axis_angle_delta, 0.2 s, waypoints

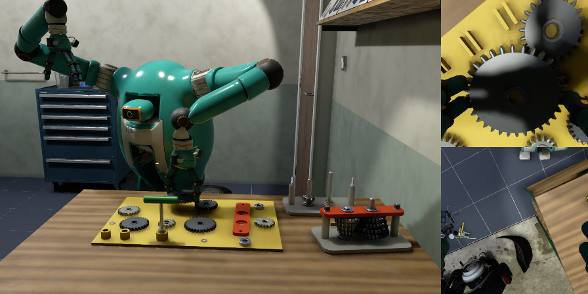R 315 -198 402, 0 0 -100, 0 100 0, 126, tips 0 -75 146, 12 74 147, -12 74 147. L 348 318 63, 0 0 -100, 26 97 0, 92, tips 0 56 146, 12 -53 146, -12 -53 147. Base. Camera 1348 933 507, -87 -42 -24, -44 90 1

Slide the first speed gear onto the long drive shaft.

right position: 0.0 0.0 0.0; rotation: -0.63 0.77 -0.06 0.1
left position: -2.7 4.6 1.9; rotation: 0.00 0.00 -1.00 5.5; gripper: 7.7; thumb: 0.0 -2.4 -0.1; index: 0.0 1.9 0.0; middle: 0.0 1.9 0.0
base: 0.0 0.0 0.0
